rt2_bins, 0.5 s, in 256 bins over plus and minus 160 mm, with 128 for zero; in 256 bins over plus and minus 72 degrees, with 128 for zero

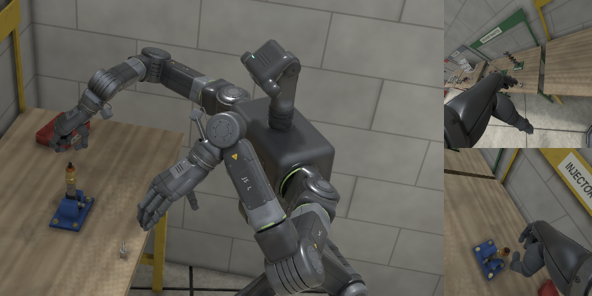R 479 -323 230, 0 0 -100, 100 -7 0, 12, tips 17 28 106, 17 66 107, 6 43 74, -10 40 66, -21 39 60. L 418 244 458, 0 0 -100, -100 0 0, 96, tips 15 12 123, 21 -106 124, 4 -106 125, -13 -107 122, -28 -104 102. Base. Camera 852 1203 1381, -40 -71 -58, -90 43 10

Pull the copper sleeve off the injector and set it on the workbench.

0 128 128 103 128 128 47 223 128 128 128 128 128 128 128 128 128 128 128 128 128 128 128 128 128 128 128 128 128 0 128 128 128 128 128 128 128 128 128 128 128 128 128 128 128 128 128 128
